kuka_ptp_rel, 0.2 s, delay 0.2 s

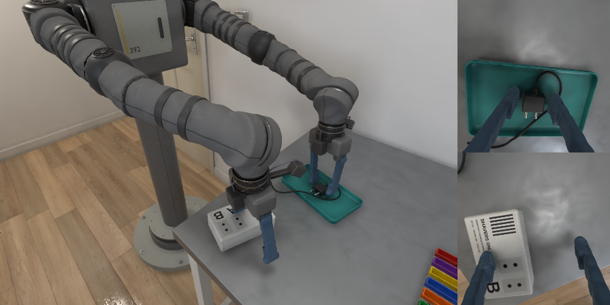R joints 80 3 -82 21 -125 98 -86, 724 -130 61, 0 11 -99, 96 -28 -3, 123. L joints 74 6 -74 30 -139 92 72, 740 146 30, 12 -2 -99, 97 -23 12, 46. Camera 934 -385 511, -60 54 -59, 68 74 -2

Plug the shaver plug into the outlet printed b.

R: PTP_REL {A1 -0.11, A2 5.77, A3 -0.88, A4 13.17, A5 -1.68, A6 1.20, A7 7.53}
R: GRIP(122.6)
L: PTP_REL {A1 -0.01, A2 -0.22, A3 0.03, A4 -0.43, A5 0.04, A6 -0.16, A7 -0.12}
